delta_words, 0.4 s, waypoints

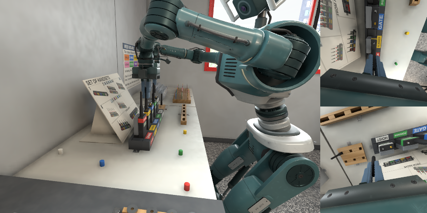R -32 137 1091, -1 100 0, -14 0 -99, 8. L -58 150 752, 0 100 0, 95 0 -32, 7. Base. Camera 346, 0 26 97, 100 -2 0

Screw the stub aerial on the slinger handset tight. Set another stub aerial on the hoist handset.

R right 10 up 14 near 71 ccw 15 close 7 L right 0 tipaway 0 close 7 B500500500
